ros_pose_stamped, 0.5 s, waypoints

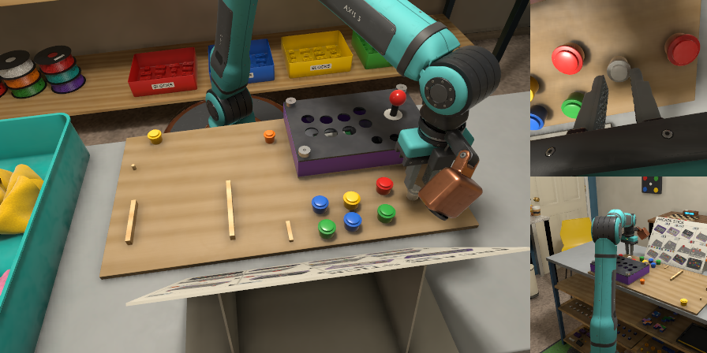R 790 132 65, 0 0 -100, 33 94 0, 25. Camera 1074 -307 610, -61 25 -75, 45 89 -6
pose: {position: {x: 0.7896, y: 0.1317, z: 0.0654}, orientation: {x: 0.169, y: 0.986, z: 0.001, w: 0.001}}
gripper: {position: 0.0251}

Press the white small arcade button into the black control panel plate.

pose: {position: {x: 0.7896, y: 0.1317, z: 0.0474}, orientation: {x: 0.168, y: 0.986, z: 0.001, w: 0.001}}
